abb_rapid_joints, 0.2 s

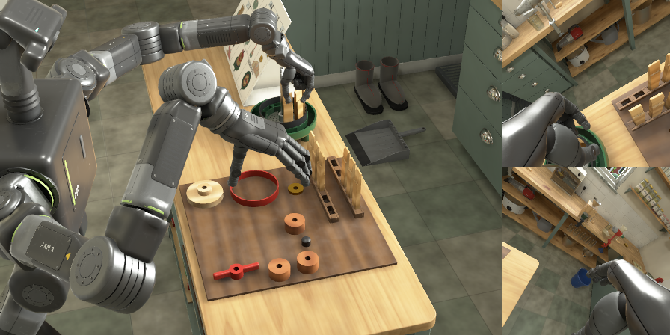R joints 111 44 -64 101 -102 104 -134, 457 -204 514, 7 -6 -100, 99 9 7, 96, tips 15 -12 123, 21 106 124, 4 106 125, -13 107 122, -28 104 102. L joints 54 69 -45 76 71 -69 21, 506 529 187, -12 -13 -98, -94 -29 15, 13, tips 15 -27 125, 15 -67 126, 6 -43 74, -10 -41 66, -21 -40 59. Torso joints 384. Base. Camera 502 -1255 1357, -5 79 -62, 100 4 -4
T_ROB_R: MoveAbsJ [110.9,44.4,-63.6,101.4,-101.6,103.6,-133.9], vmax, fine, tool0;
T_ROB_R: g_MoveTo 96.0;
T_ROB_R: Set_thumb [15.0,-12.0,123.1];
T_ROB_R: Set_index [21.1,105.6,124.2];
T_ROB_R: Set_middle [4.0,106.3,125.3];
T_ROB_R: Set_ring [-12.5,106.7,121.6];
T_ROB_R: Set_little [-28.1,104.4,102.2];
T_ROB_L: MoveAbsJ [54.1,69.1,-44.9,76.3,70.6,-69.2,21.2], vmax, fine, tool0;
T_ROB_L: g_MoveTo 12.9;
T_ROB_L: Set_thumb [15.1,-27.3,124.7];
T_ROB_L: Set_index [15.2,-67.0,125.7];
T_ROB_L: Set_middle [6.5,-43.4,74.1];
T_ROB_L: Set_ring [-9.7,-40.7,65.7];
T_ROB_L: Set_little [-20.9,-39.5,59.5];
Set_torso [383.6];
Set_base [0.0,0.0,0.0];

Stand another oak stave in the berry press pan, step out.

T_ROB_L: MoveAbsJ [56.6,65.4,-44.7,70.7,76.3,-71.8,-2.6], vmax, fine, tool0;
T_ROB_L: Set_thumb [15.3,-26.7,124.9];
T_ROB_L: Set_index [15.1,-66.7,125.7];
T_ROB_L: Set_middle [6.4,-43.6,74.2];
T_ROB_L: Set_ring [-9.7,-40.7,65.0];
T_ROB_L: Set_little [-20.7,-39.5,59.5];
Set_base [0.0,-0.1,0.0];
